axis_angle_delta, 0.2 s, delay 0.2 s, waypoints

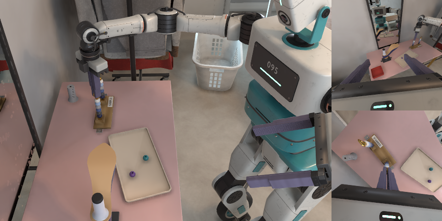R 591 -411 932, 0 0 -100, -35 94 -1, 4. L 416 288 1227, 66 -57 -48, -63 -77 5, 128. Base. Camera 793 652 1774, -32 -68 -66, -91 41 1

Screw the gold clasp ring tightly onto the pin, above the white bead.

right position: -0.1 0.0 -0.1; rotation: 0.21 0.46 0.86 0.1; gripper: 3.6
left position: 0.0 0.0 0.0
base: 0.0 0.0 0.0
